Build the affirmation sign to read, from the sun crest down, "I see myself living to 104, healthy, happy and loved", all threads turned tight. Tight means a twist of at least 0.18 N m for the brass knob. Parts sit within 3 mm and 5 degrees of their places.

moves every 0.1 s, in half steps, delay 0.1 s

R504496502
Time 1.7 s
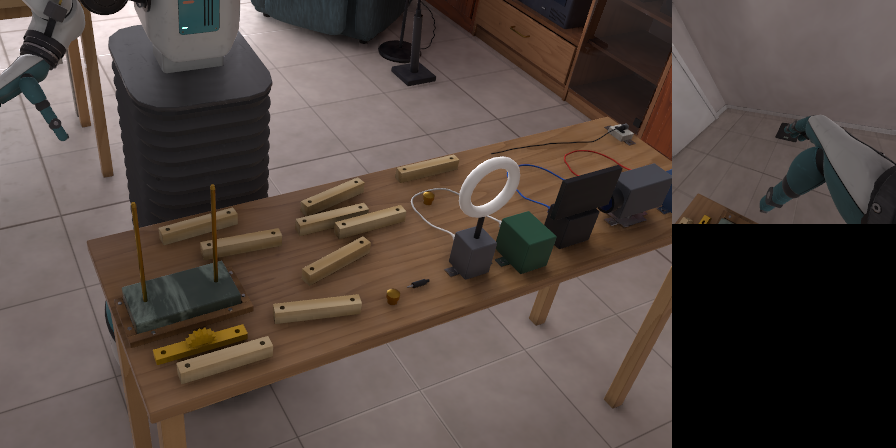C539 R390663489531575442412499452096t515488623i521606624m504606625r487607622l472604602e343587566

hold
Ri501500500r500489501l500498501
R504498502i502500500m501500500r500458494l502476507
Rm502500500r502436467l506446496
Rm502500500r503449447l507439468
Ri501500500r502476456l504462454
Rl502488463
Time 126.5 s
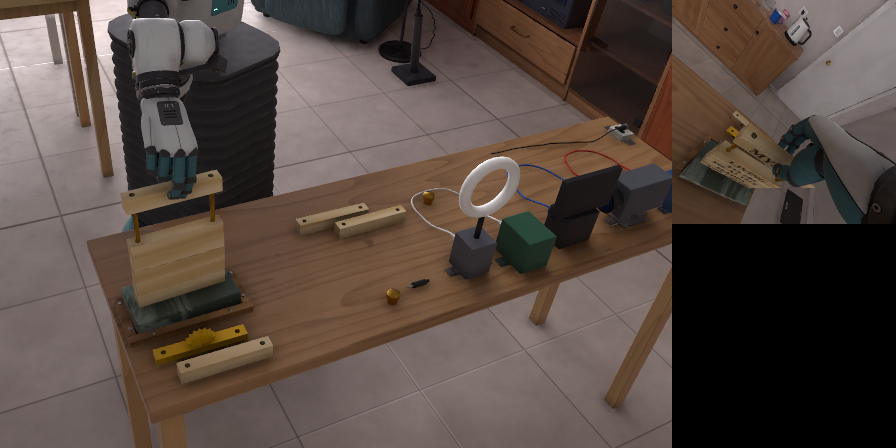C539 R450674481488599489548496412019t513531626i522565625m503566624r490540566l479539560e428674569

hold
R500508504
R501522503498500499500
R499538502
R499548502
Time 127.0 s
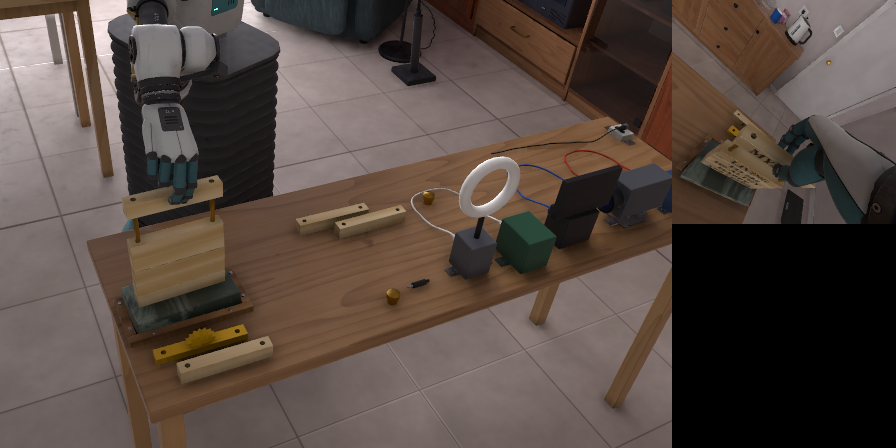C539 R450678481489599489548495412019t513531626i522565625m503566624r490540566l479539560e427676569

R499556502
R501552503
R501538503
R501522503
R499508502
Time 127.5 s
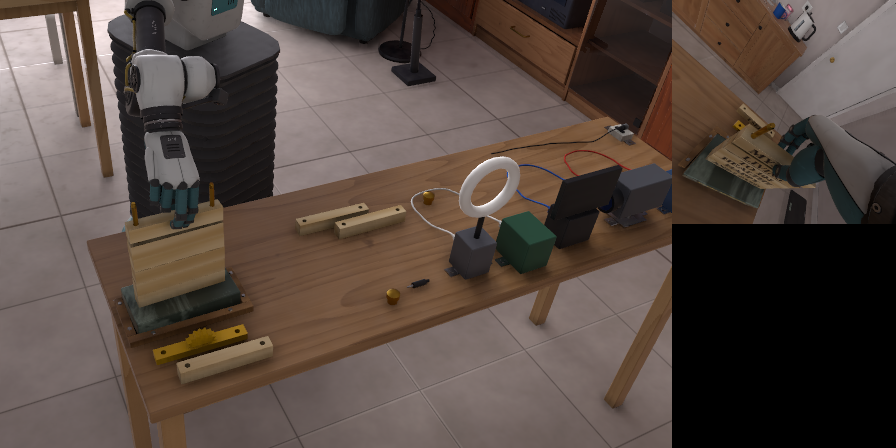C539 R450690481489599489548495412019t513531626i522565625m503566624r490540566l479539560e423685571

R499500502
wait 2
Rt500508498i500497499m500497499
R499494502500500500500t500501500i500499500m500499500
Rt500498500i500502500m500502500
Rt500496500i500505500m500504500
Rt500486498i500511500m500512500
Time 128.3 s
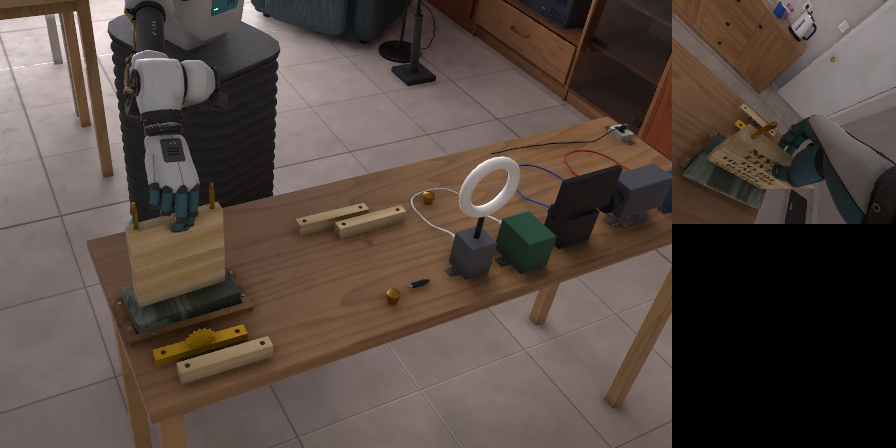C539 R450691481489599489548495412022t514529626i522566625m503566624r490540566l479539560e422686571

Rt501487498i501508500m502509501
Rt501493498i501502500m503503501
Rt501501500m503497501
Rt501503500i501498500
Rt501503500
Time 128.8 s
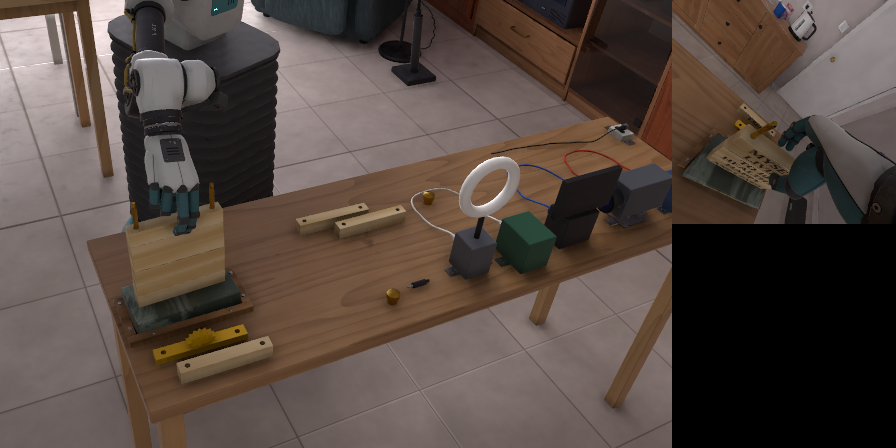C539 R450691481489599489548495412040t514519624i523573625m506574625r490540566l479539560e422686571

hold
Rt500501500
hold
R500496504
hold
R500488504i500501500m500501500
R498476504
R498458504496500498500
R500442504490500497500
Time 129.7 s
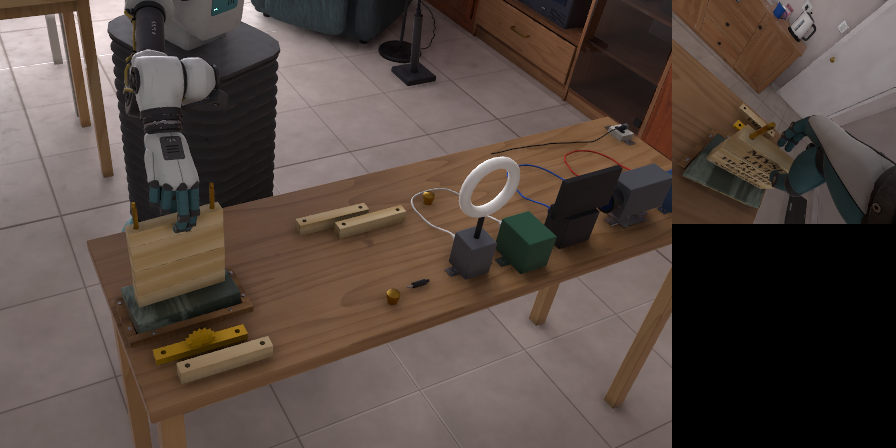C539 R450689481489599489548495412038t515521624i524573625m506573625r490540566l479539560e423685571

R503438508479500496500
R504450509471498494500
R508462511466498491500
R514464512465500493500
R522460514464500495500
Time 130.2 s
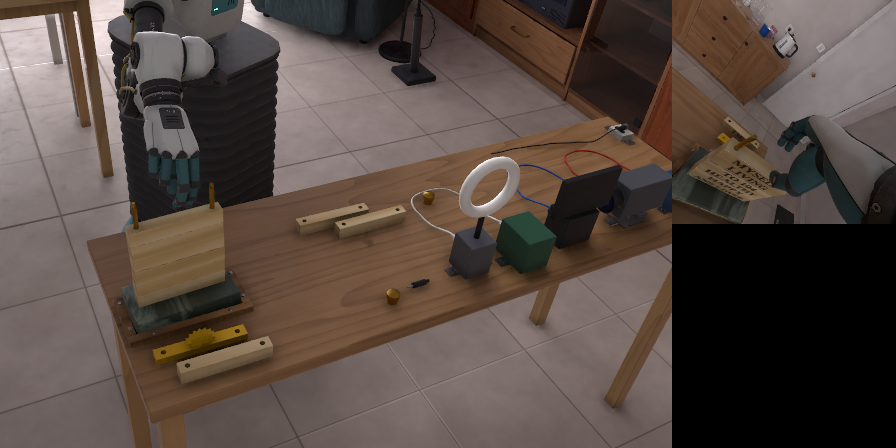C539 R451677481493595471548478415038t515521624i524574625m506574625r490540566l479539560e419688571

R530454516465500498500
R531454514467502499500
R529460513469504500500
R524470510474502498500
R516482508481502497500
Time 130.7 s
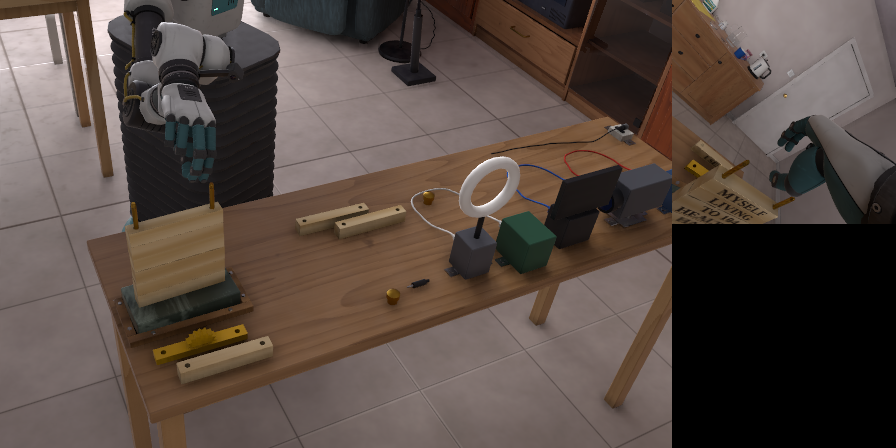C539 R458667483495583445546453425038t515521624i524574625m506574625r490540566l479539560e421695575

R508488506489502499500
hold
R501496503498500499500
hold
hold
